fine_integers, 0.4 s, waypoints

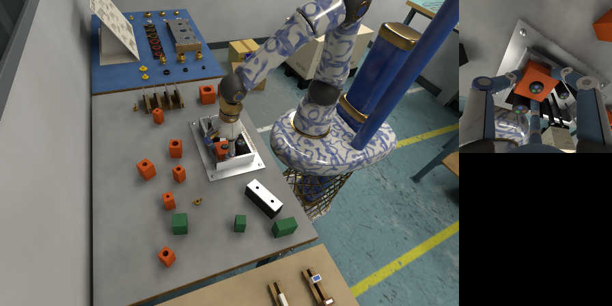R 447 53 80, 2 -7 -100, 1 -100 7, 60, tips 0 -33 146, 33 18 147, -39 21 147. Base. Camera 653 561 705, -26 -59 -77, -94 33 7
44737,5334,7951,30704,236,337,6030,0,-3295,14612,3273,1832,14669,-3856,2116,14653,0,0,0

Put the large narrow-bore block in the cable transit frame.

44752,5349,8348,30702,240,349,7064,0,-4258,14614,3795,2228,14670,-4398,2501,14658,11,13,4
